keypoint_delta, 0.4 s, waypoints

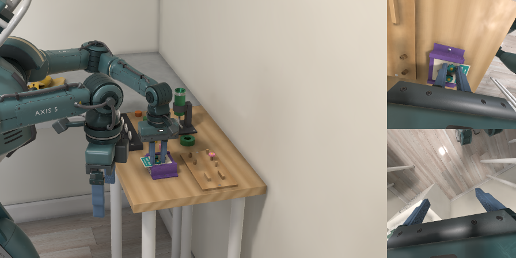R -144 667 1056, 0 100 0, 5 0 100, 110. L -69 932 1673, 0 100 0, -95 0 -31, 21. Base. Camera 976, 2 44 90, 100 -4 0

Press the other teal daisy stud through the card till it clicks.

R500500500 L500496500487501497512501505 B500500500
